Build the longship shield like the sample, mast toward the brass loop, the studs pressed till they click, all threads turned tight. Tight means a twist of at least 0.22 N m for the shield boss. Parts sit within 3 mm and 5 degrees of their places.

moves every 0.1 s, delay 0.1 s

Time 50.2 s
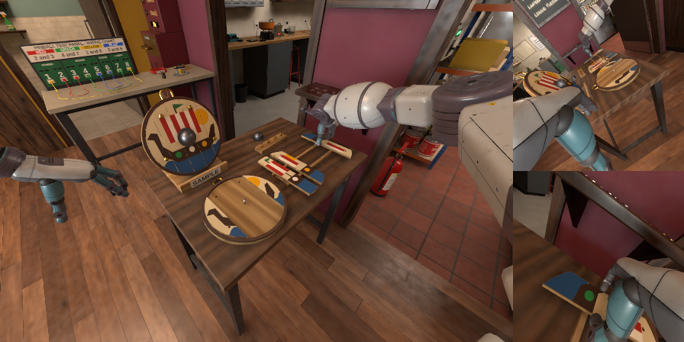C541 R587633457500600499571501570032t524522637i524594638m509554593e608538338 L393600331500600500423500436119t521514652i530370654m506370654e347505215 E477541

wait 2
Rt500502497i500498497
Rt500505497i501495497
hold
Rt500500501i500500501
Rt500503500i500497499m500500498
Ri500496499m500500497
R500501500i500497499m500500497
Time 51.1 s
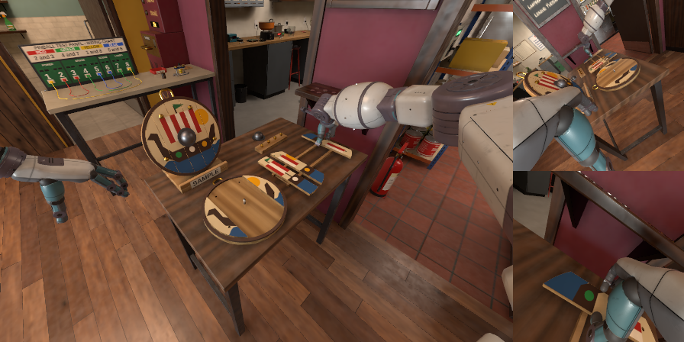C541 R587633458501600499571500570029t524524635i524592636m509554592e608538338 L393600331500600500423500436119t521514652i530370654m506370654e347505215 E477541

Rm500500497
Rt500504499i500496499m500500497
R500500500t501505499i501495499
R500499500m500500498
R500498500
R500495500t500507499i501494498m500500498
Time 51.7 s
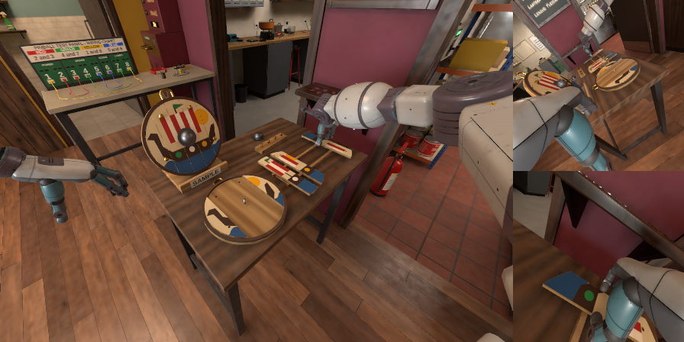C541 R587633457501600499571500570029t524524635i525592636m509554587e608538338 L393600331500600500423500436119t521514652i530370654m506370654e347505215 E477541

R500484500
R498473498500498500500t500508498i501493497m500500498e507485497
R488468488500490500500e520478489
R478472476500481500500t500509497i501491497m500501498
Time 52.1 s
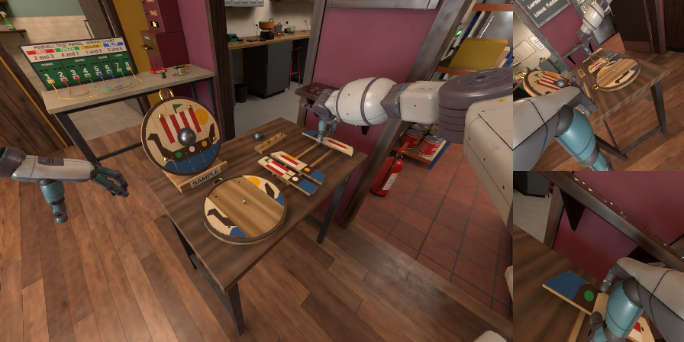C541 R586626457501600499570500572029t524524635i525592636m509554585e612532335 L393600331500600500423500436119t521514652i530370654m506370654e347505215 E477541

R470483465500473500500
R464494460500468500500t500510497i501490497
R461501457500465500500e536496475
R460502456499465501500t501512497i502489497m500500499e531498477
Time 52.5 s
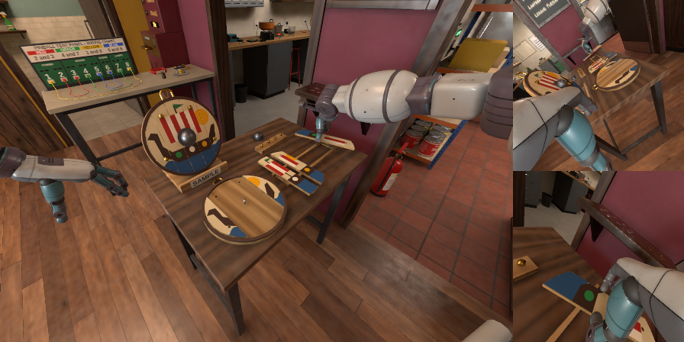C541 R573620443502600501537499593029t524524635i524592635m509555583e627529326 L393600331500600501423501436119t521514652i530370654m506370654e347505215 E477541

R460501456499465501500e527500479
R460500456499465501500e523501481
R460501456499464501500t501514496i502487496m500500498e519501484
R460500457500464501500e515501487
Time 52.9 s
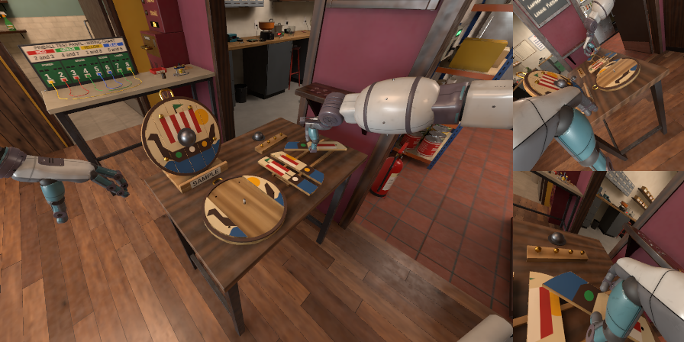C541 R557620425502600501488499599029t524524635i525592636m509555583e637529318 L393600331500600500423500436119t521514652i530370654m506370654e347505215 E477541

R461502457499465501500e511500491
R460500457499465501500t501515496i502486496m500500498e506499495
R459500457499465502500e504499497
R460501456499465502500t501516495i501485495e499501501
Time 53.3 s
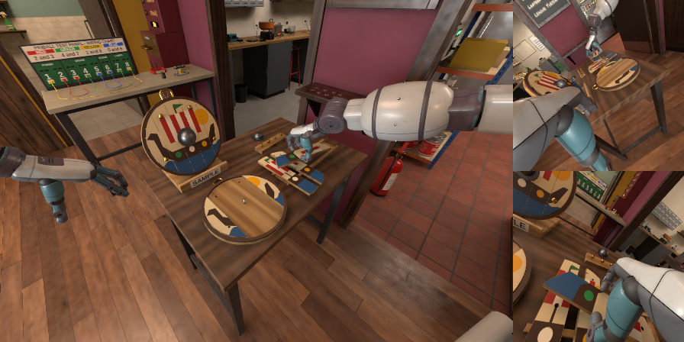C541 R541620407501600502442499581029t524524635i525592636m509555580e640529315 L393599331500600500423500436119t521514652i530370654m506370654e347505215 E477541

R460501457499465501500e495501505
R460501457499465501500e492502508
R459501457499465501500e488505511
R459501457498465501500e485507514
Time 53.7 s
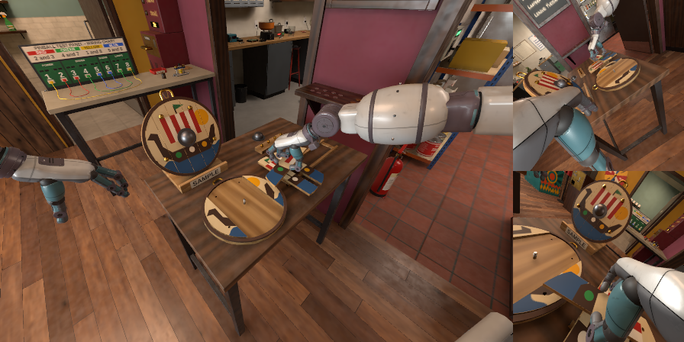C541 R525620389499600502410498544029t524524635i524592636m509555579e637529318 L393600331500600500423500436119t521514652i530370654m506370654e347505215 E477541

R459500457498464501500e481507517
R460501456498464501500e476509520
R459500457499465501500e473508521
R459501457499465500500e467507524
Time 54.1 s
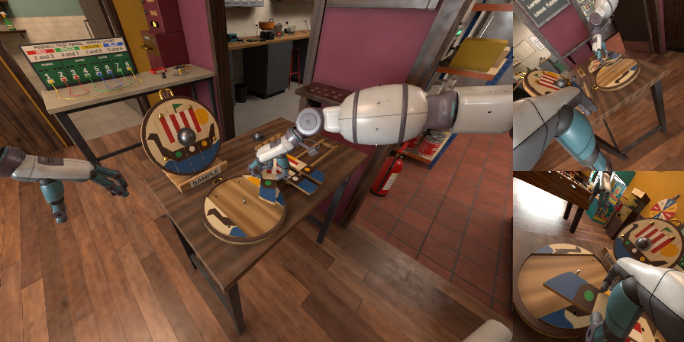C541 R510619373498600501400498501029t525524635i524592636m509555579e631531323 L393599331500600500423500436119t521514652i530370654m506370654e347505215 E477541

R459501457499465500500e461507526
R459503456498465500500e458509526
R460503459498467500500e456508525
R466509464498471500500e455509523
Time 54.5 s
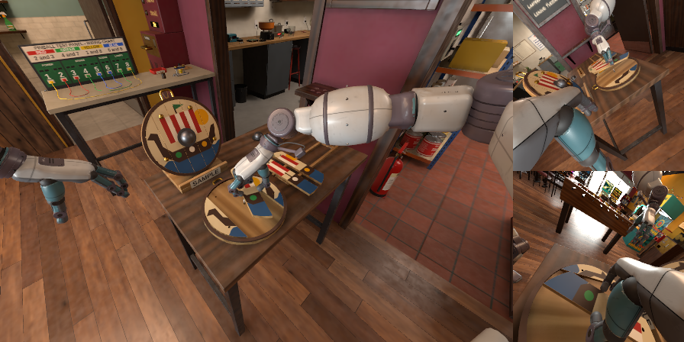C541 R492620354498600499414497449029t525524635i524592636m509555579e612535336 L393600331500600500423500436119t521514652i530370654m506370654e347505215 E477541

R478514477499481500500e469509515
R490518490499491500500e485510507
R498513497e496507502
hold
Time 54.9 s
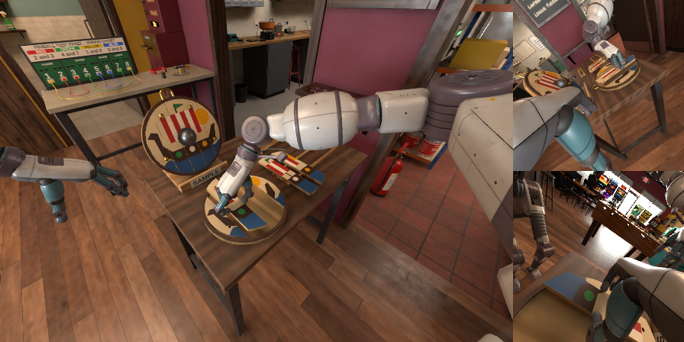C541 R485626345498600497429497430029t525524635i524592636m509555579e604538340 L393600331500600500423500436119t521514652i530370654m506370654e348505215 E477541

hold
R500500500
R500501500
R500506500499500502500
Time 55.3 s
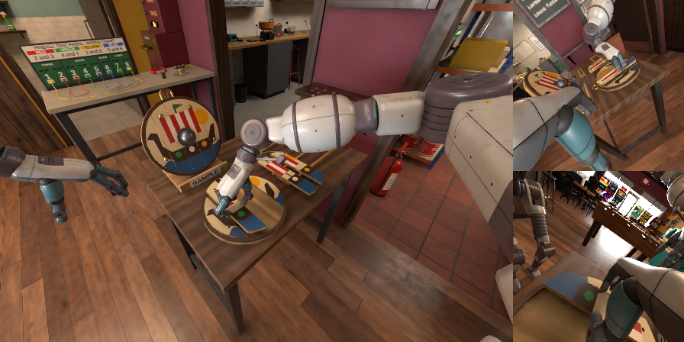C541 R485626345498600497429497430029t525524635i524592636m509555579e603538340 L393599331500600500423500436119t521514652i530370654m506370654e347505215 E477541

R501511500
R501512500499500502500
R500509499
R500507499
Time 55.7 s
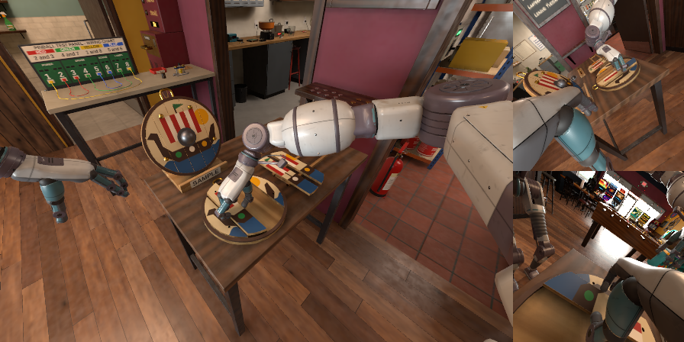C541 R485629345496600496429494430029t525524635i524592636m509555579e604541339 L393599331500600500423500436119t521514652i530370654m506370654e347505215 E477541

R499506499
R499504499
R499502499
hold
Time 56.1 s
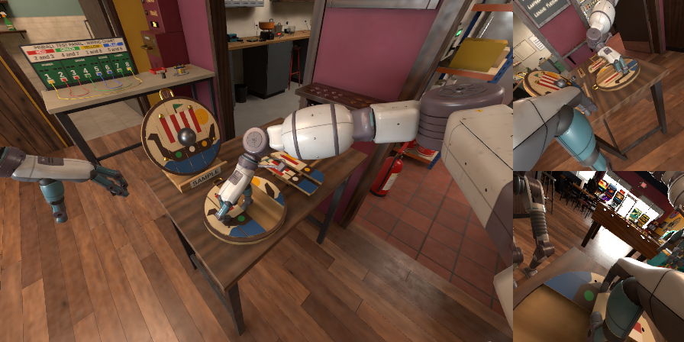C541 R484632345496600496429494430029t525524635i524592636m509555579e604543340 L393599331500600500423500436119t521514652i530370654m506370654e347505215 E477541

hold
Rt500508498i501492498
Rt500499500i500499500
R500499500t500499501i500501501
R500498500t500499502i500501502
R500490500m500500501e500492500
